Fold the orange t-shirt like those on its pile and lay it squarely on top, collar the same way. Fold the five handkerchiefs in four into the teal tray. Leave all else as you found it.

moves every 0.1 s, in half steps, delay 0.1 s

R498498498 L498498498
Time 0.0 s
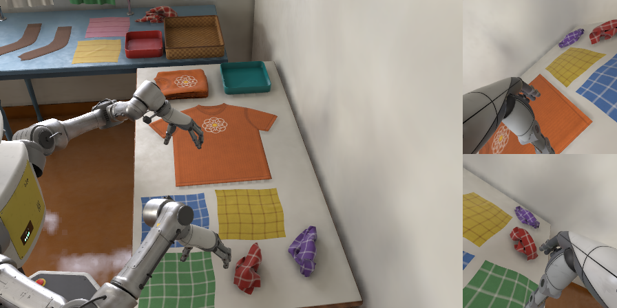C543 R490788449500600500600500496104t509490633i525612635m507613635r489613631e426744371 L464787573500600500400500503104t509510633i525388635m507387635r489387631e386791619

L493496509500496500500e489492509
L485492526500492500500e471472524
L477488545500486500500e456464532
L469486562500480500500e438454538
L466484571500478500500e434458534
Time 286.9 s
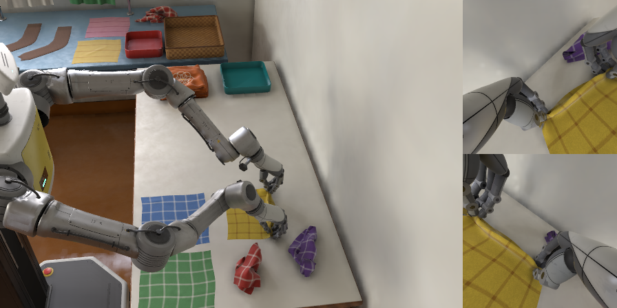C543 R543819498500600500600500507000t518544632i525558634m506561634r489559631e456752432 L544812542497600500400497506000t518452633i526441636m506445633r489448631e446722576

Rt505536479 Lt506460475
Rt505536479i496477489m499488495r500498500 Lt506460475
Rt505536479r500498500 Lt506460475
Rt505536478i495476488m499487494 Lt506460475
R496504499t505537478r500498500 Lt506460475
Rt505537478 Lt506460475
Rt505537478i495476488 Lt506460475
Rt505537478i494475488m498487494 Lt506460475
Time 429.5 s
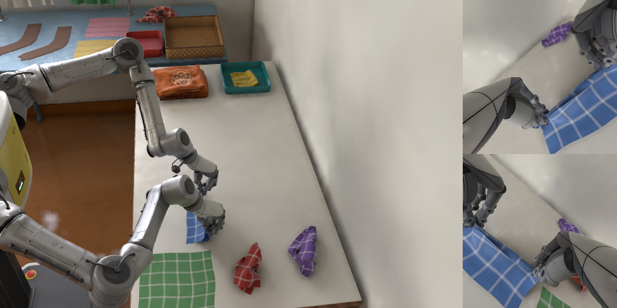C543 R492808492490599497597511521000t518546633i526557635m506556635r489552632e435752405 L486809536490599500401490496000t517459636i527447635m508445636r489449632e419712599

R533522504500500502500t502518492e509502525 L533520506498500502500t504469488
R531524504500500502500t502518492 L531522506500500502500t504469488e513518474
R529522503500500502500t502518492 L527522505500500502500t504469488e514516470
R523516503t502518492 L520516502t504469488
R512510503500500500500t502518492 L510510503500500500500t504469488
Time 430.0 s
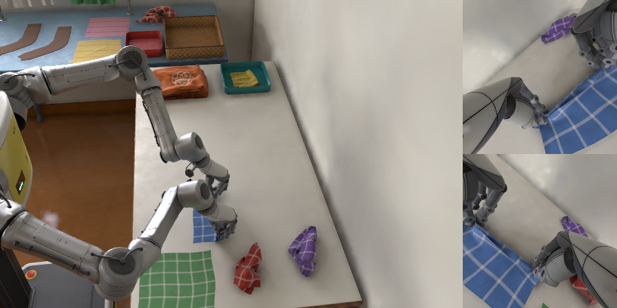C543 R501815493486599497597514521000t518546633i526557635m506556635r489552632e437753412 L495815537487599500401487496000t517459636i527447635m508445636r489449632e422715592

R504504500t502518492 L502504502t504469488
Rt502518492 Lt504469488
R498498500t502518492 Lt504469488
Rt502518492 Lt504469488
Rt502518492 Lt504469488
Rt502518492 Lt504469488
Rt502518492 Lt504469488
Rt502518492 Lt504469488
Rt502518492 Lt504469488
Rt502518492 Lt504469488
Rt501518492 Lt504469488
R502498500t500509496i498495498m500501499r500506501 L502498502t502479492i496506497m498502497r500494501
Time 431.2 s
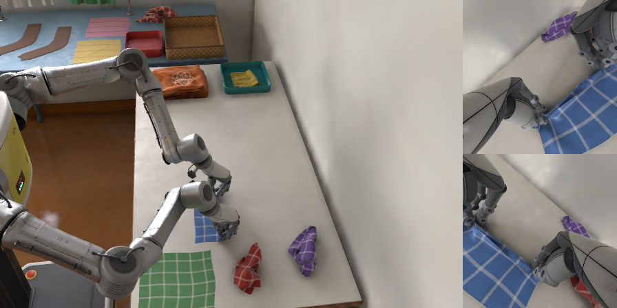C543 R502816494486599497597514521000t518546633i526557635m506556635r489552632e437754413 L496816537487599499401487496000t517459636i527447635m508445636r489449632e422717591

R506498501t498492500i499510500m500513501r499519502 L506498501t499500497i499490501m499487500r500484501
R508498501t496478501i501520500m500522501r500524501 L508498501t497518498i498476500m499479500r500474500
R508498501t496474502i500523500m500520501r500522499 L510498503t496523498i499474500m499477499r500480500
R506498501t497482501i500516500m500513500r500512498 L510498503i499481499r500490499
R506498501i499506500r500506499 L508498501t499508500i500493499r500494499
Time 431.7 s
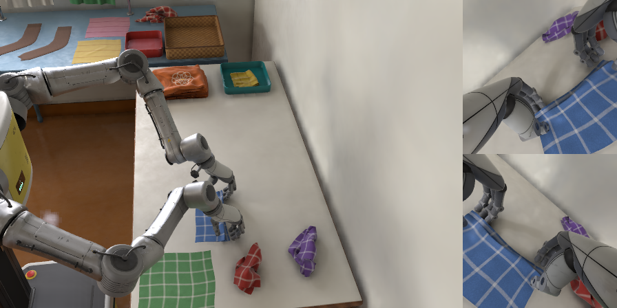C543 R504816494486599497597514521037t514525634i526577635m506577635r489577632e438754414 L499816537487599499401487496036t514475634i525422636m506423635r489424632e423717590

R508498501 L508498501m500499500
R508498501 L508498501
R508498501 L508498501
R508498501 L508498501
R508498501 L508498501
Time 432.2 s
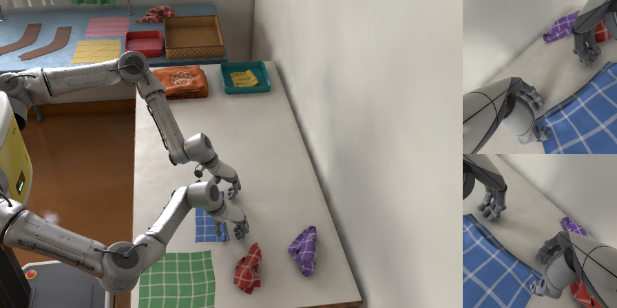C543 R507816494486599497597514521044t514521634i525580635m506580635r489581632e438753416 L502816538486599499401486496043t514479634i525420635m506420635r489420631e423718589

R506498501 L508498501
R506498501 L510498503
R508498503 L508498503
R508498503 L508498501
R508498501 L508498501
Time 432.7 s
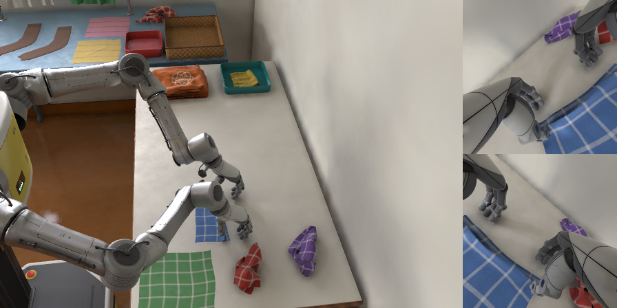C543 R510816495486599497597514521044t514521634i525580635m506580635r489581632e439753418 L505816538486599499401486496043t514479634i525420635m506420635r489420631e424719587

R508498499 L508498501
R506498501 L508498501
R504498501
R500498500
L498496500
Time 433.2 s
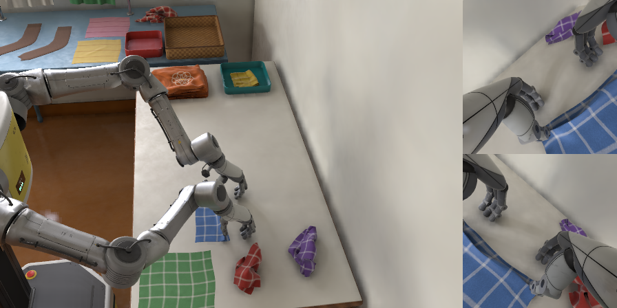C543 R512816495486599497597514521044t514521634i525580635m506580635r489581632e439753420 L507817538487599499401487496043t514479634i525420635m506420635r489420631e425720585

hold
hold
R498490500500500498500 L496490500500504500500
R496478499 L496480500500510498500
R496466499501500496500 L498466502500514496500e499480504
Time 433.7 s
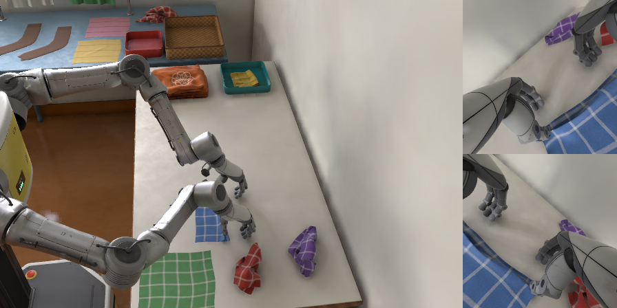C543 R512815495487599497597513521044t514521634i525580635m506580635r489581632e439753420 L507815538487599500401487499043t514479634i525420635m506420635r489420631e425719586

R496460499501500494500 L498458502500518496500e497474506
R496458497501498494500 L496456502500522496500e495474511
R498458498501498494500 L496456502499522494500
R498464498501500496500 L496464502499516494500
R496474499502500498500 L498474502500512496500
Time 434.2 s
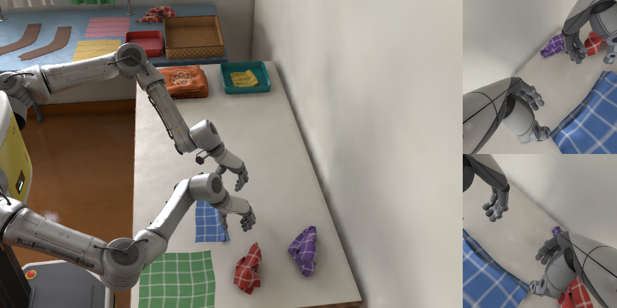C543 R512805494493600498597508522044t514521634i525580635m506580635r489581632e439749416 L508804539492600502402492516043t514479634i525420635m506420635r489420631e423711590

R498484498 L498484500
L496492500500502500500
hold
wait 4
L496500499
hold
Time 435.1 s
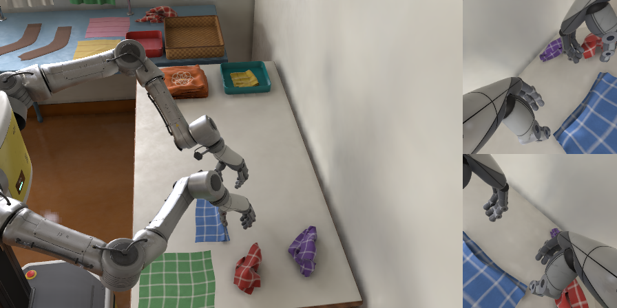C543 R512802494493600499597507522044t514521634i525580635m506580635r489581632e439747415 L508802539493600502402493521043t514479634i525420635m506420635r489420631e422709592

hold
hold
R498492498 L496498497500506500500t500502500i500498500m500498500r500497500
R497488494500498498500 L493498493500514500500
R497482488500496498500 L490496487498520498500m500498500r500498500
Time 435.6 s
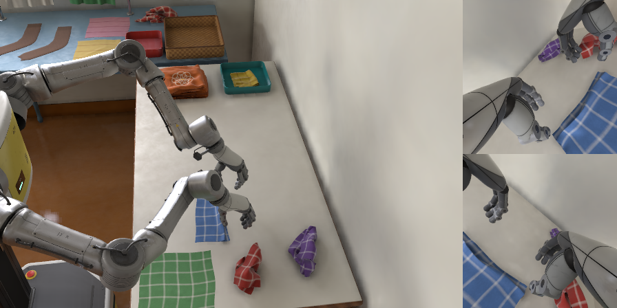C543 R512801494493600499597507522044t514521634i525580635m506580635r489581632e440747414 L507802538493600502403492524045t514480634i525419635m506419635r489418631e422709592

R496480484500496498500e500486486 L488498483498522498500
R496478484502496498500e500484484 L486498484500524498500
R496478484502496498500 L486498484500526498500
R496478484500496498500 L486498484498526498500e504492487
R494480485500496500500 L486500484498524500500e506496485
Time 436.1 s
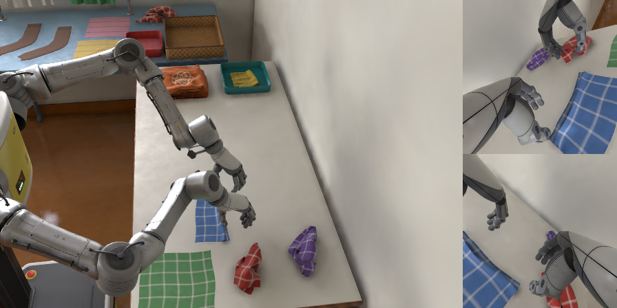C543 R511796490496600499596504526044t514521634i525580635m506580635r489581632e439744409 L505802534495600503411494545047t513481634i525418635m506418635r489417631e421708592

R494480485500496500500 L486500484500524500500e503496488
R494480485500494498500 L486500484498526498500
R494482485500494498500 L484498486498526498500
R494482485502496498500 L484498486500524498500
R494482485502496498500 L484500486500524500500
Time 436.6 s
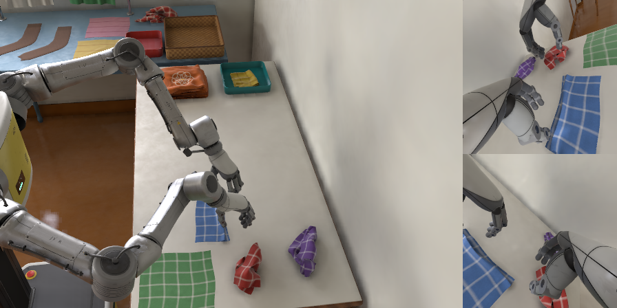C543 R510792486497600499595503531044t514521634i525580635m506580635r489581632e438741404 L502802530497600502424496565047t513481634i525418635m506418635r489417631e422707591

R494482485500496500500 L486500484498524500500
R492482485500496500500 L486500484498524498500
R492482483500496498500 L484500486500526498500
R492484483500496498500 L484500486500526500500
R494482483500496498500 L484500484498524500500
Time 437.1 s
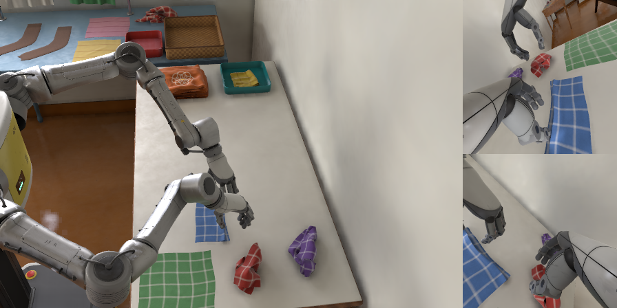C543 R509787481499600499594501535044t514521634i525580635m506580635r489581632e435738397 L498803525498600502444497583047t513481634i525418635m506418635r489417631e422714593

R494484485502496498500 L484500484498524498500
R492484485502494500500 L486502486500526498500
R492484483500494500500 L484504484500526500500
R492484483500496498500 L482506482498524500500e506528487
R492486483500496500500e494488487 L482508482498524500500
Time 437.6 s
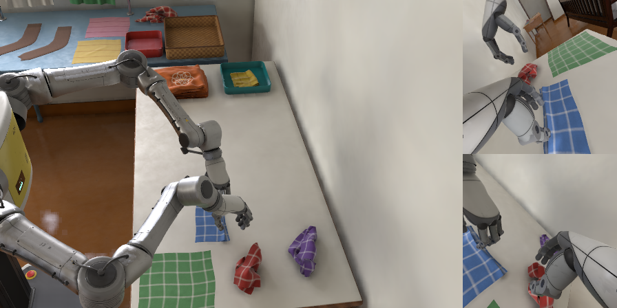C543 R508783476501600500592499539044t514521634i525580635m506580635r489581632e433736392 L495804520500600501465499594047t513481634i525418635m506418635r489417631e422722593

R490486483500494500500e495488489 L482512482500526500500
R490484483500494500500e492490487 L484514484500526500500
R488488483500494500500e492490485 L484522488500524500500
R488486483500494500500e492490485 L489526491498522500500
R488488481500494500500 L494530497498518500500
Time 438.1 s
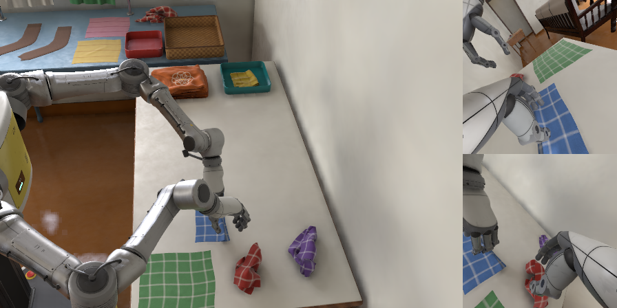C543 R506780471501600500590499543044t514521634i525580635m506580635r489581632e431733388 L491809516500600501486499599047t513481634i525418635m506418635r489417631e423727589

R490490485 L496536499500510500500
R493490491500498500500 L498536500
R494494497 L496522500
L496504502
L496498502
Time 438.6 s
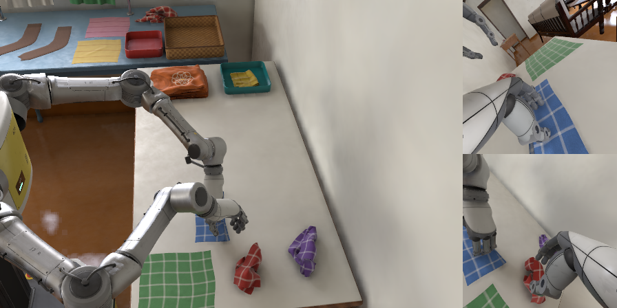C543 R504778468501600500589499546044t514521634i525580635m506580635r489581632e428731384 L491817516500600501493499600047t513481634i525418635m506418635r489417631e423735586

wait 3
R498496502 L498498502
L498496502
hold
R496498502
hold
hold
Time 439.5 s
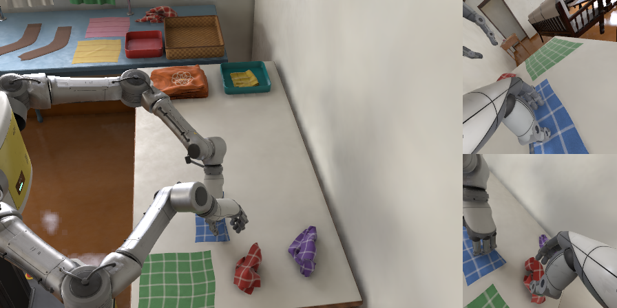C543 R504778469501600500589499546044t514521634i525580635m506580635r489581632e429731384 L491817516500600501492499600047t513481634i525418635m506418635r489417631e423735586

L498500502
L498502502
L496504500
L496506500
L496506500
L496506502
